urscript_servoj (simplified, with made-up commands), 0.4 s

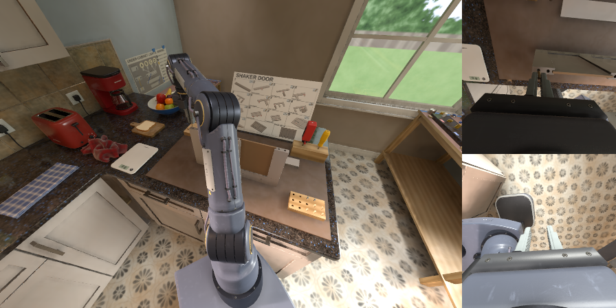R joints -46 -40 -32 127 141 -96 -160, 201 -330 1126, -1 0 -100, 0 -100 0, 32. L joints 57 17 -43 52 14 96 -49, 95 698 1211, 0 -1 -100, 70 -72 0, 6. Torso joints 577. Base. Head 65 45. Camera 4 75 1594, 30 64 -70, 91 -42 0
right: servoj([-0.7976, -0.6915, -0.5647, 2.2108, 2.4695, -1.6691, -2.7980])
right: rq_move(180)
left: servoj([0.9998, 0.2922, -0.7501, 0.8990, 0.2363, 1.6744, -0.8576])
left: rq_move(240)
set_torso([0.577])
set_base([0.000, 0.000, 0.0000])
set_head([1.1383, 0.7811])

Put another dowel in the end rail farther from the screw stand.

left: servoj([0.9866, 0.2665, -0.7477, 0.9701, 0.2348, 1.6064, -0.8644])
left: rq_move(255)
set_base([0.000, 0.000, 0.0006])
set_head([1.1361, 0.7811])
